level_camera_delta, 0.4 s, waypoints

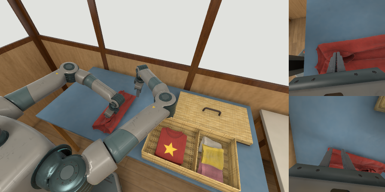R -41 756 750, -12 98 15, -30 11 -95, 37. L -275 818 574, -45 87 18, 38 0 93, 3. Base. Camera 1658, 1 72 69, 100 -1 0

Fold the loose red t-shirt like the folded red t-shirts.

R500500500 L506512498502500505497 B500500500
